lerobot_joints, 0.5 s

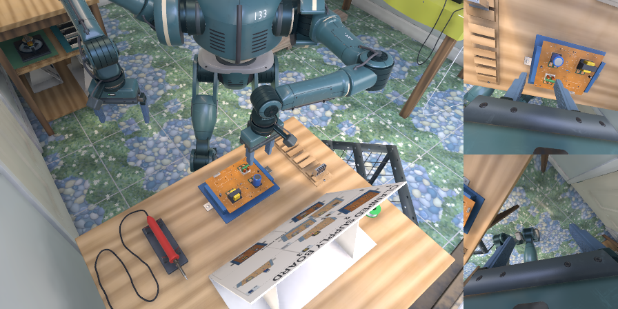R joints -21 132 21 113 125 -72 33, 396 -312 196, 0 0 -100, 0 -100 0, 110. L joints 95 24 -93 96 -85 89 -73, 452 60 108, 0 1 -100, 58 -81 0, 56. Torso joints 239. Base. Camera 1014 -29 852, -60 1 -80, 0 100 1
{"right_j1.pos": -20.9, "right_j2.pos": 132.3, "right_j3.pos": 21.4, "right_j4.pos": 112.5, "right_j5.pos": 125.4, "right_j6.pos": -71.6, "right_j7.pos": 32.6, "right_grip.pos": 100, "left_j1.pos": 95.4, "left_j2.pos": 24.1, "left_j3.pos": -92.9, "left_j4.pos": 96.1, "left_j5.pos": -85.3, "left_j6.pos": 89.1, "left_j7.pos": -72.7, "left_grip.pos": 51, "t1.pos": 239.4, "forward.pos": 0.0, "left.pos": 0.0, "turn_left.pos": 0.0}

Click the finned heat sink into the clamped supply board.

{"right_j1.pos": -20.8, "right_j2.pos": 132.3, "right_j3.pos": 21.4, "right_j4.pos": 112.5, "right_j5.pos": 125.5, "right_j6.pos": -71.8, "right_j7.pos": 32.5, "right_grip.pos": 100, "left_j1.pos": 97.2, "left_j2.pos": 44.8, "left_j3.pos": -93.9, "left_j4.pos": 105.4, "left_j5.pos": -85.0, "left_j6.pos": 90.0, "left_j7.pos": -84.0, "left_grip.pos": 51, "t1.pos": 238.2, "forward.pos": -0.2, "left.pos": -0.1, "turn_left.pos": 0.0}
